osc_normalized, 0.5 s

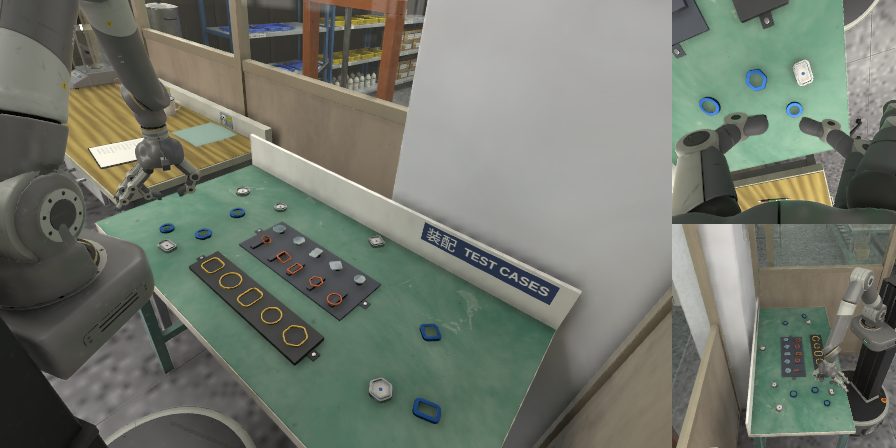R 500 182 137, 0 0 -100, -72 70 0, 38, tips 0 -32 158, 30 125 157, 0 30 160, -30 125 157. Base. Camera -180 -493 685, 78 22 -58, 31 -95 6

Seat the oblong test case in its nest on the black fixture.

[-0.265, -0.007, -0.432, -0.006, 0.002, 0.531, 0.51, 0.000, 0.000, 0.000, 0.000, 0.000, 0.000, 0.000, 0.000, 0.000, 0.000, 0.000, 0.000, 0.000, 0.000, 0.000]
